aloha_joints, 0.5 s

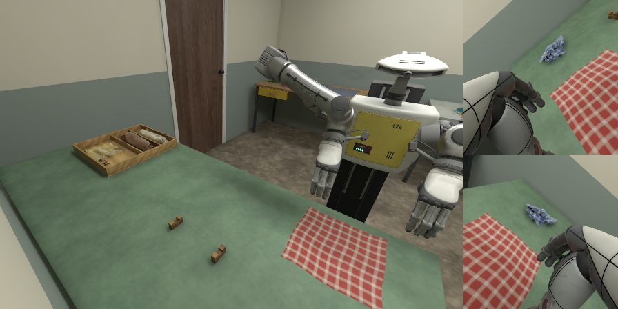R joints 118 64 -101 123 -104 62 -96, 528 -118 987, 2 0 -100, 100 9 2, 73, tips 11 7 134, 25 95 135, 6 96 135, -11 96 131. L joints 85 65 -70 144 61 -87 94, 527 122 988, 2 0 -100, -100 9 -2, 72, tips 11 -7 134, 25 -95 136, 7 -95 135, -11 -96 131. Torso joints 604. Base. Camera 1156 -73 1410, -73 -48 -50, -56 82 3
[1.484, 1.127, -1.226, 2.514, 1.062, -1.525, 1.649, 0.70, 0.011, -0.007, 0.134, 0.025, -0.095, 0.136, 0.007, -0.095, 0.135, -0.011, -0.096, 0.131, 2.061, 1.123, -1.766, 2.145, -1.823, 1.084, -1.672, 0.70, 0.011, 0.007, 0.134, 0.025, 0.095, 0.135, 0.006, 0.096, 0.135, -0.011, 0.096, 0.131, 0.604, 0.000, 0.000, 0.000]

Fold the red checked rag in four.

[1.440, 1.072, -1.267, 2.461, 0.978, -1.516, 1.647, 0.66, 0.011, -0.010, 0.134, 0.025, -0.095, 0.136, 0.007, -0.094, 0.135, -0.011, -0.092, 0.131, 2.006, 1.099, -1.783, 2.116, -1.884, 1.062, -1.650, 0.65, 0.011, 0.011, 0.134, 0.025, 0.092, 0.135, 0.006, 0.093, 0.135, -0.011, 0.092, 0.131, 0.604, 0.000, 0.000, 0.000]
